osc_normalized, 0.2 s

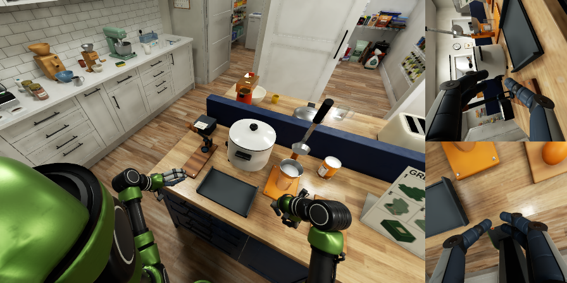R 456 -93 1055, 18 -2 -98, -31 -95 -3, 14, tips 0 -16 145, 12 15 147, -12 15 147. L 449 348 1048, 74 -64 -22, -5 28 -96, 28, tips 0 23 146, 12 -22 147, -12 -22 146. Base. Head 25 45. Camera 106 37 1718, 64 30 -71, 42 -91 0

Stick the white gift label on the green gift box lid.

[0.001, -0.002, -0.001, 0.000, 0.000, 0.000, 0.78, 0.000, 0.000, 0.000, 0.000, 0.000, 0.000, 0.000, 0.000, 0.000, 0.001, -0.002, 0.000, 0.000, 0.000, 0.000, 0.55, 0.000, 0.000, 0.000, 0.000, 0.000, 0.000, 0.000, 0.000, 0.000, 0.049, 0.276, 0.004, 0.000, 0.000]
